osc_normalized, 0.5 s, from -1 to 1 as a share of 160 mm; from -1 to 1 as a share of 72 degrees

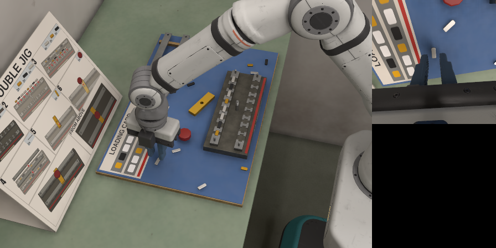R 588 127 52, 0 -1 -100, -100 5 0, 18. Camera 269 738 991, 23 -59 -77, -94 -33 -3

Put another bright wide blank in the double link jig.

[-0.004, 0.000, -0.078, 0.001, -0.006, -0.014, 0.68]
